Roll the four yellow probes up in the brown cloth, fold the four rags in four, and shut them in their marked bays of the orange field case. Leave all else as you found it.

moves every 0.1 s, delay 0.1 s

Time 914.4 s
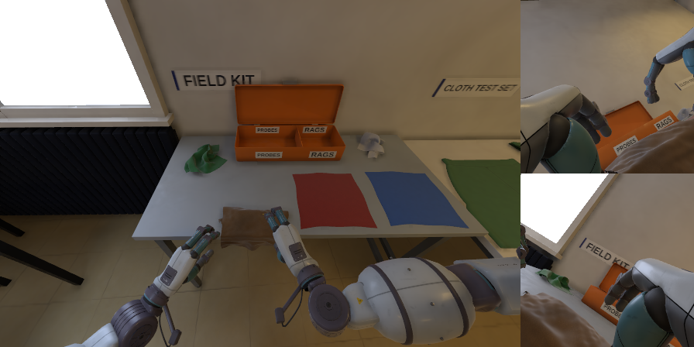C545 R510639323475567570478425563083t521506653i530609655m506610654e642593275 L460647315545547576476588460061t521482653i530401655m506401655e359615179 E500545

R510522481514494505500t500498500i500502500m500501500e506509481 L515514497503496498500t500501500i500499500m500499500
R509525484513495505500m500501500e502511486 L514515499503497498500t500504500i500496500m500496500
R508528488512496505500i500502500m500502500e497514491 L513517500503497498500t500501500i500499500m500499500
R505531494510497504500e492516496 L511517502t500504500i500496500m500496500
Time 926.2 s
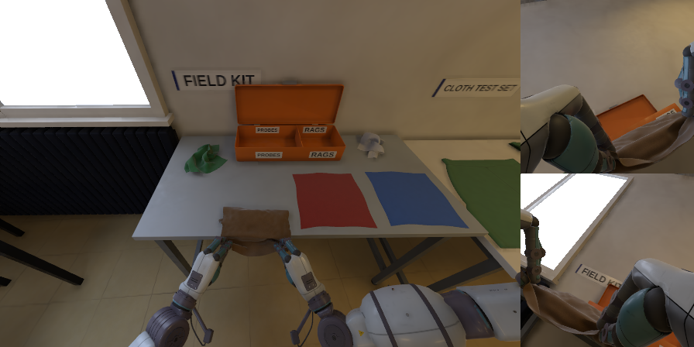C545 R515655318462545581481411541000t518550653i528562655m506562655e642600266 L471655318537546581481589459000t518451654i526436655m505439655e380631173 E500545

Rt506526490
hold
hold
hold
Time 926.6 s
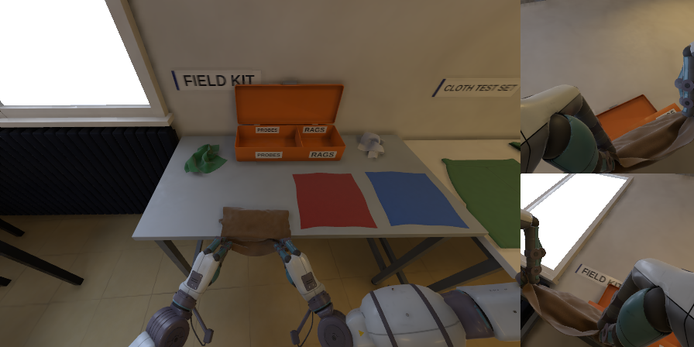C545 R515655317462545581481411541000t518550653i528562655m505562655e642600266 L471655318537546581481589459000t516452654i526438654m505438655e380631173 E500545

hold
R500500500499500499500
R500497500498499499500 L500497500498500500500
R499494500496499499500 L501494500495500500500
R499490501493500499500 L502489501492501500500
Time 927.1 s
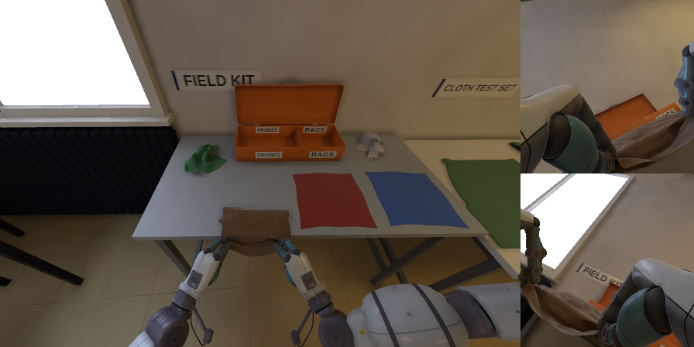C545 R515654317462547580480412542000t518550653i528562655m505562655e643599266 L471655317537547580481588457000t516452654i526438654m505438655e381631172 E500545

R499486501489500499500 L503485501490501501500
R499480504486500499500 L502479503488501501500
R499476505485500499500e512476503 L501475504485500501500e575524473
R499473507484500499500e511473505 L500472506484500501500e583528486
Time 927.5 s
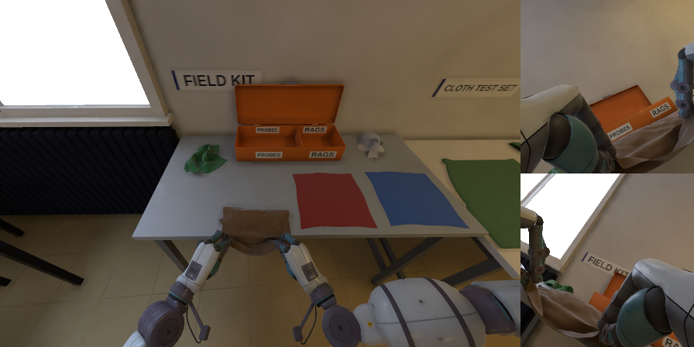C545 R515649318463560571479420556000t518550653i528562655m505562655e647594265 L472649318538559571480581444000t516452654i526438654m505438655e394635164 E500545

R500471509484500499500e511471506 L499473508483500501500e572528505
R500470512483500500500e510469507 L500472511483500501500e544526526
R499470514483500500500e509468509 L499471514483500501500e515523544
R498471517483500500500e506467511 L498472517483500501500e497521557
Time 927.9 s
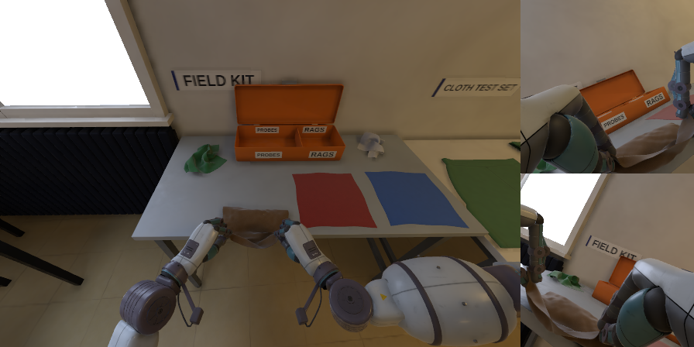C545 R514638321463575555479435573000t518550653i528563655m505562655e650582268 L472638321537574556479565427000t516452654i526438654m505438655e420646165 E500545

R499472519484500500500e505466513 L499473518483500500500e487519567
R500474521483500500500 L499475520483500500500e489518575
R501475523483500500500 L500477522483500501500e494515581
R500477524483500499500 L500477524483500501500e497510585
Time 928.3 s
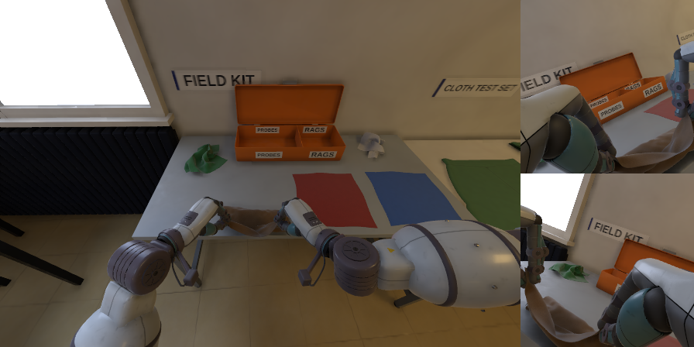C545 R514628328463586537479454586000t518550653i527563655m505562655e653569273 L472628328538585537479546414000t516452654i526438654m505438655e418654190 E500545

R500478525483500499500 L500479525483500501500e497503586
R500481526483500500500 L499482526483500501500e497498584
R500483528483500500500 L499484528483500501500e498492581
R500486529483500500500 L500486529483501500500e500488576
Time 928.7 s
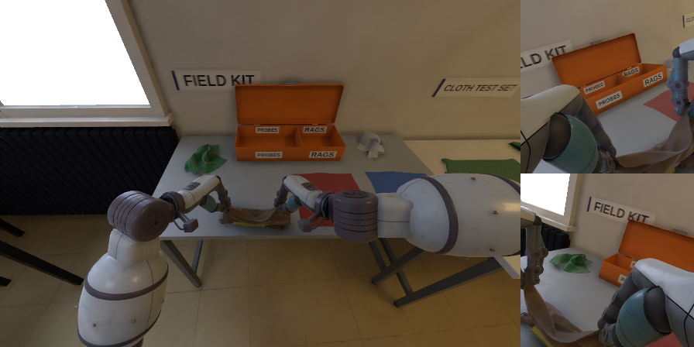C545 R514620338464592516478475594000t518550653i527563655m505562655e652554280 L472620338537592516479525405000t516452654i526439654m505438655e417656223 E500545

R500488531483500500500 L500489530483501500500e502485570
R500492531483501500500 L499492530483500501500e502483564
R501492532484501500500 L500492531483500501500e492477559
R500494533484500500500 L500494533484500500500e478471555
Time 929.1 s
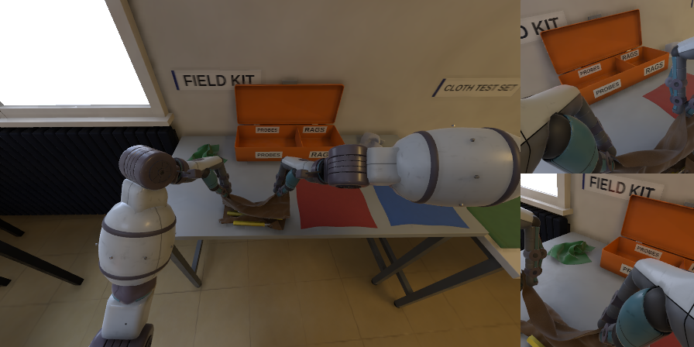C545 R514616349464593494479498598000t518550653i527563655m505562655e648542287 L472616349537593493479502402000t516452654i526439654m505438655e418651252 E500545

R500498534483500499500 L499498534484500500500e468466549
R500504536483500499500e478490524 L499505535484500500500e467465544
R500506537484501500500e478498523 L499507537485500500500e470463540
R501512537485501500500e477504524 L500511537485500500500e474464536
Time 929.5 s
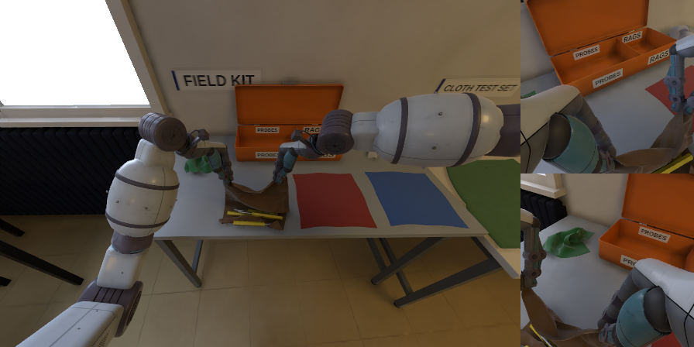C545 R514615362464589472478521595000t518550653i527564655m505562655e640534296 L472615362536589472478479405000t516452654i526439654m505438655e407637273 E500545

R501511536486500500500e475506524 L500511536486499500500e478464534
R501511532487500500500e476508522 L500511531488499499500e484468529
R500509526489501500500 L500510526490499499500e490474523
R500507519493501499500 L500507520493499499500e497483517
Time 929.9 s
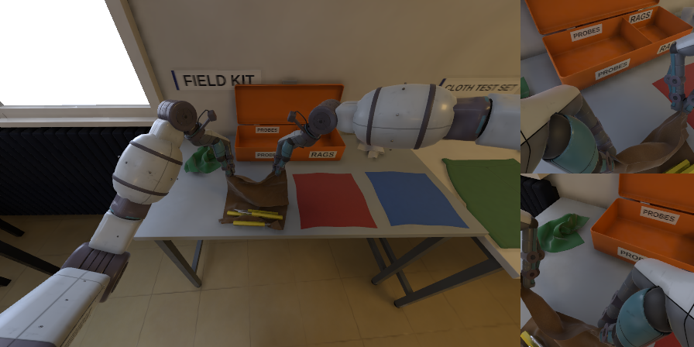C545 R514620375464581454478540589000t518550653i527564655m505563655e630536306 L472619374536581454478460411000t516452654i526439654m505437656e398623287 E500545

R500504513495500499500 L500505513495499500500
R500502506 L501503505
L501501502500500500500
L500500500
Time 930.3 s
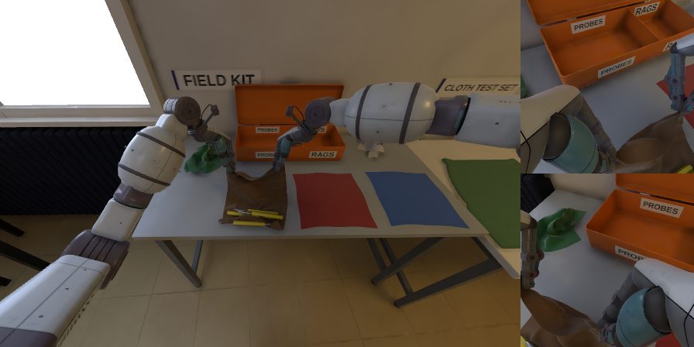C545 R514621379464578449478546586000t518550653i527564655m505563655e625538310 L472621379536578449479454414000t516452654i526439654m505437656e398617293 E500545

hold
hold
hold
hold
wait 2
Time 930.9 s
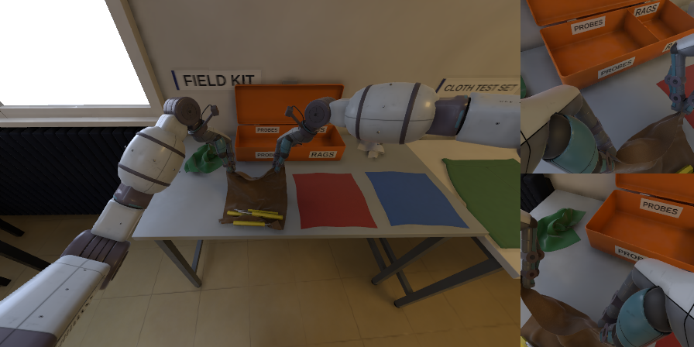C545 R514621379464579450479546586000t518550653i527564655m505563655e625538310 L472621379536578450479454414000t516452654i526439654m505437656e398618293 E500545

hold
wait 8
R500503502499500500500 L500503503499500500500
R500506505498500500500 L500506505498500500500
R501510509497500500500 L500510509497500500500
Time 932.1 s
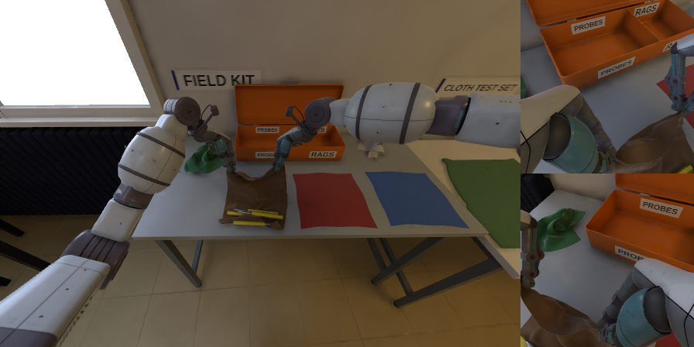C545 R514621380464578449479546586000t518550653i527564655m505563655e625539310 L472621380536578449479454414000t516452654i526439654m505438656e399618293 E500545

R501513513496500500500 L500513513496500500500
R501517517495501500500 L499517517495500500500
R501520519494501500500 L499520519494500500500
R501521519493500500500 L500522519494499500500
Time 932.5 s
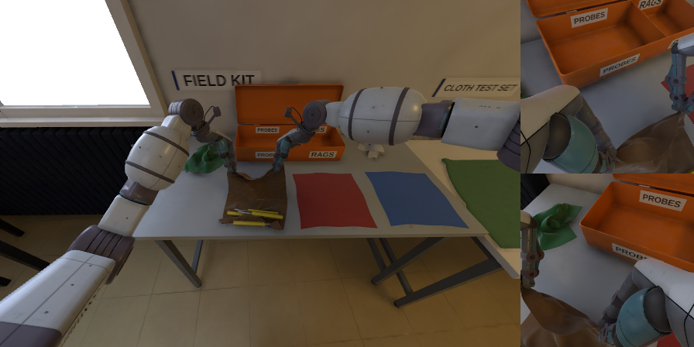C545 R514626384464575445479551584000t518550653i527564655m505563655e620543313 L472626384537575445478449417000t516452654i526439654m505438656e402616296 E500545

R501522519494500500500e478516512 L500521519494499500500
R501523518494501500500e478515512 L500522518495500500500
R500522517495501500500e477516512 L500522517495500500500
R500525515495500500500e477519511 L500524515495500501500
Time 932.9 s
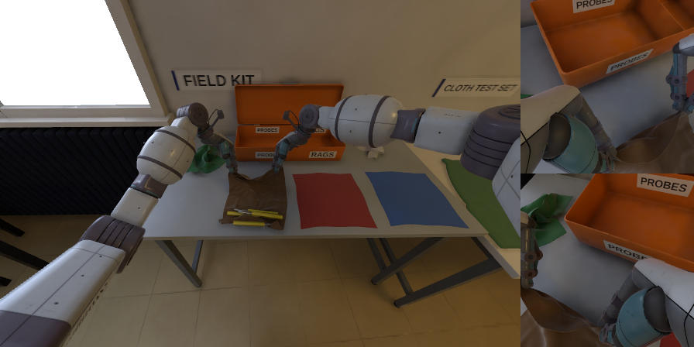C545 R515635392463570438479558578000t518550653i527564655m505563656e611550318 L472635392537569438478442422000t516452654i526439654m505438656e407613301 E500545

R500523515495500500500e477518509 L499522516496499501500
R501521512496500500500e478516508 L500521513497499500500
R500519510497500500500 L500519510497500500500
R500512507498500499500 L500513507498500501500
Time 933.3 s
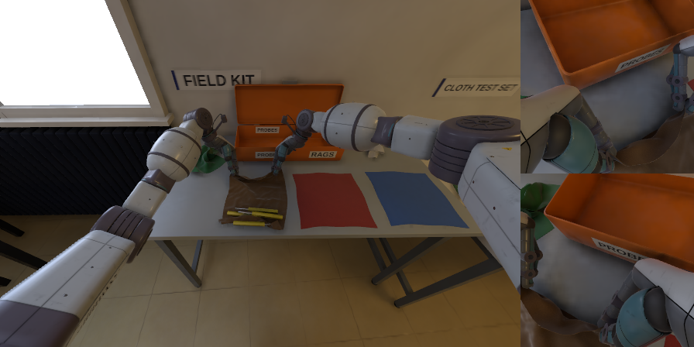C545 R515644397463564433479564574000t518550653i527564655m505563656e602558322 L471644397537565433479436426000t516452654i526439654m505438656e413611306 E500545

R500511503498500499500 L501510504499500501500
L500505503
R500501501
L500500500500500500500
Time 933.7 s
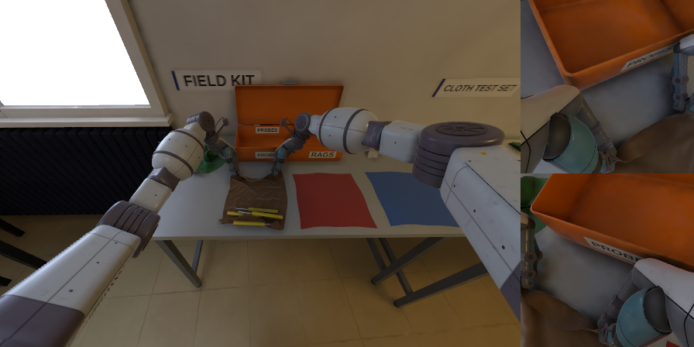C545 R515648399463563431479566572000t518550653i527564655m505563655e597561324 L472649400537563432479434428000t516452654i526439654m505438656e416609308 E500545

R500501500t505523491i501482493m501492495
Rt504516495i502487496m501494497
Rt504513496i503489496m501495497
hold
Rt504515495i499488496
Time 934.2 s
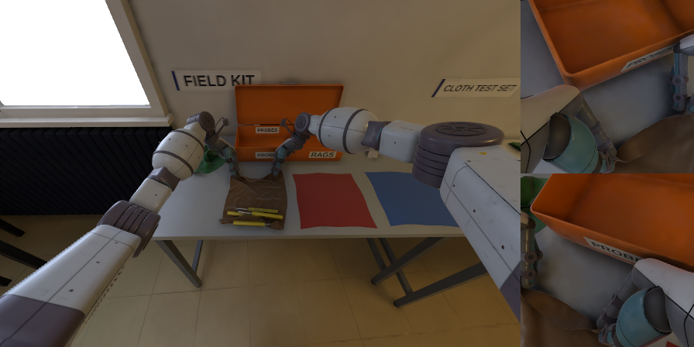C545 R515648400463563432479566572000t519549654i530563655m506563655e597561324 L472649400537563432479434428000t516452654i526439654m505438656e416609309 E500545

Rt503516495
Rt504517495m500494497
hold
Rt504518494i499487495
Rt504519493i499486494
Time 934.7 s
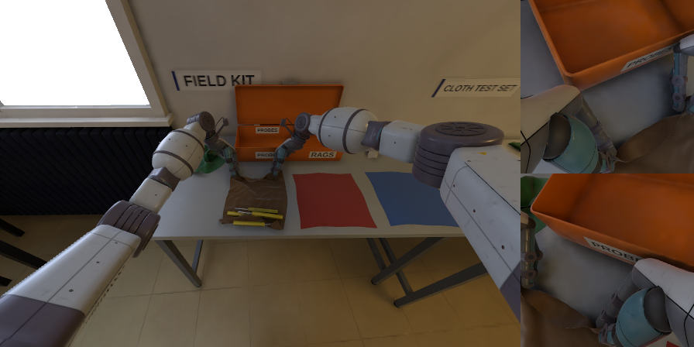C545 R515648400463563432479566572000t519550654i530564655m505563655e597561324 L472649400537563432479434428000t516452654i526439654m505438656e416609309 E500545

Rt505521492i499484494m501492496
Rt505522492
R500500499502500500500t505524491i499482493 L500499499502500500500
R500498498504500500500t505525490m501491495 L500497498504500500500
R499496498506500500500t505527490i499482492 L501496497506500500500
R499495498506500500500 L501495497506500500500
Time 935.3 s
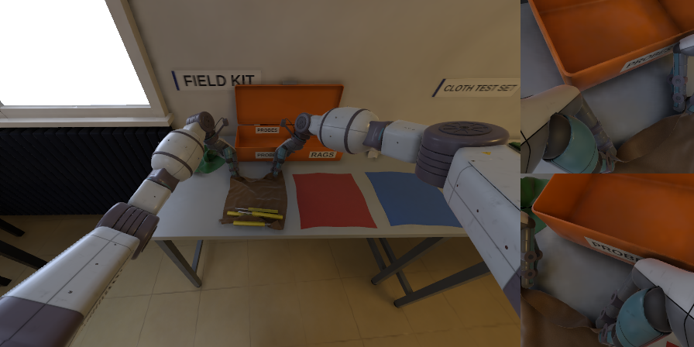C545 R515648399463565433479564574000t519550654i530563655m505562655e599560323 L472648399537565433479436426000t516452654i526439654m505438656e414610307 E500545

R499496498506500500500t504522492i496486494m501494496 L501496497506500500500t508477491i503514494m501508495
R500497498506500500500t503513496i493496498m501496498 L501497498506500500500t507484496i503507497m501504497
R499496498506500500500t503500499i494504500m501502499 L501498498506500500500t505496499i502496500m501497499
R500496499506500501500t504499500i498505500m501500499 L500497498506500500500t504498500m501498500
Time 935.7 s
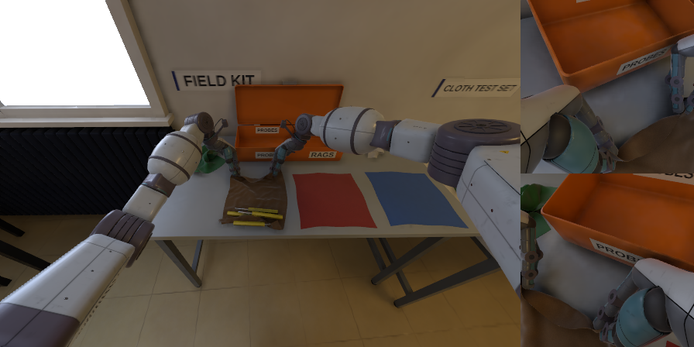C545 R514647399464571439479558579000t518552653i533561654m505563655e604558322 L472647399537571440479443421000t517451654i529439654m505438655e411613304 E500545

R499496498507500501500t504498500i498503499m501503499 L500497498506500500500t505500499i501495500m501496499
R500497498506500500500t504495500i499506499m501506500 L500497499506500500500t504505500i501493500m500493499
R500497499504500500500t503491500i498510499m501510500e507492498 L501498500504500500500t503509499i500489499m500490499
R500499500502500500500t501490500i499510500m500509500 L500499500502500500500t501509500i500491500
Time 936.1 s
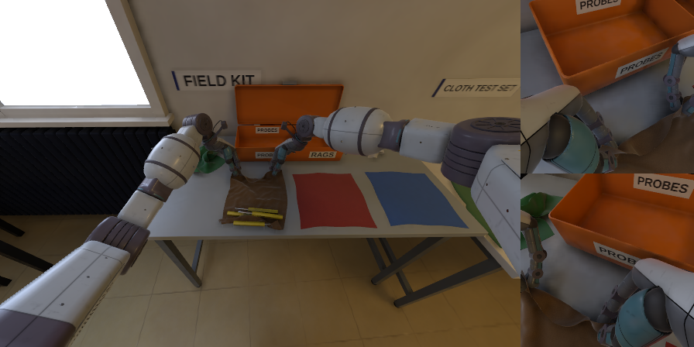C545 R514645398463576446479550584000t522548653i530568654m506567654e608556319 L472646398536576446479450416000t522452653i530432654m506432654e409616301 E500545

Rt499494500i500505501 Lt499505500i500496501m500496501
Rt499498500 Li500500501
Ri501499500
L500501499
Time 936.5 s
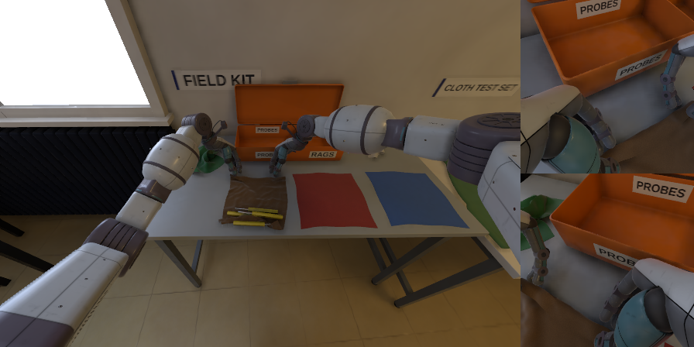C545 R514645398464577447479548585016t522540653i529577655m506576654e609554319 L472645398536577448479452415015t522460653i530424655m506424655e408616300 E500545

Lm500499500
R500497501501500500500 L499497501501500500500
R501493503503500500500t499499500i500502500m500501500 L498492503503500500500t500501500i500499500
R502486504506500500500 L497485504506500499500t500502500i500498500m500499500
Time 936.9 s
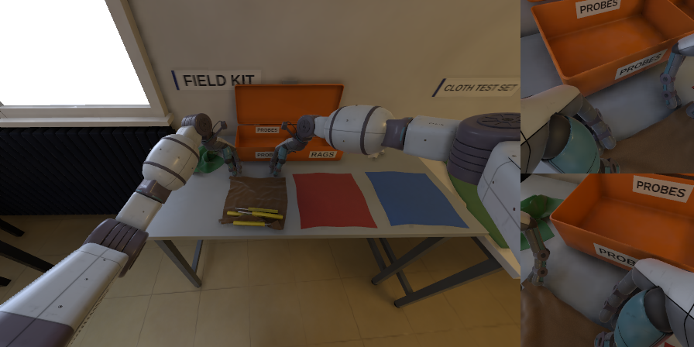C545 R514644398464577447479548585016t522540653i530576654m506576654e609554319 L472645398536577448479452415015t522460653i530424655m506424655e408616300 E500545

R503480503508500500500t500498500m500502500 L497479503509500499500t500501500i500499500
R503474501511500500500t500498500i500502500m500502500 L497473500513500500500t500503500i500497500m500497500
R502471499514500500500e520477489 L497470497516500501500t500501500i500499500m500499500
R499471493515500499500t500497500i500503500m500503500e519472489 L494471493517501501500t500503500i500497500m500497500
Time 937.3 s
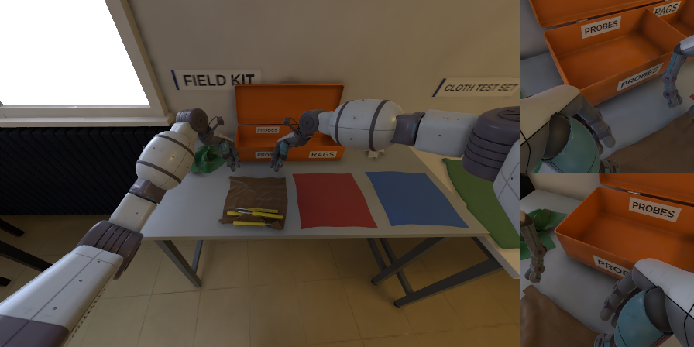C545 R515637400464582456479539590020t521538653i530578654m506578654e614549317 L471637400537583458479463410019t521462653i530422655m506422655e404616297 E500545

R495472487514500497500t500498500i500501500m500502500 L490473490516502502500t500501500i500499500m500499500
R491477479512499495500t500497500i500502500m500503500 L484479485515504504500t500503500i500497500m500497500
R489480475510499492500m500501500 L480482482515505505500t500501500i500499500m500499500
R488483471509499491500t500498500i500503500m500502500 L476483480515505505500t500502500i500498500m500498500
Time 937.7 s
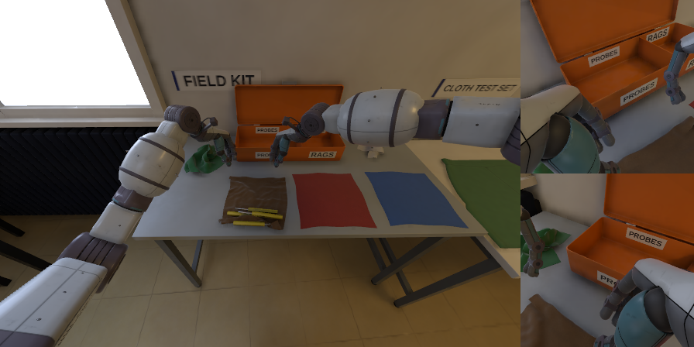C545 R514626395468592476480519596026t521535653i530581654m506582654e622536312 L465626397531593480476487404025t521465653i530419655m506419655e392619288 E500545

R487484470508500490500e499477499 L476484478515505506500m500499500
R487486470507500490500t500498500m500502500e496479501 L475484478514505506500
R487486470506499490500i500501500e493482503 L475484478514505506500t500501500m500499500
R488487470506499490500t500498500i500502500m500502500e493485503 L475485479514506506500i500499500
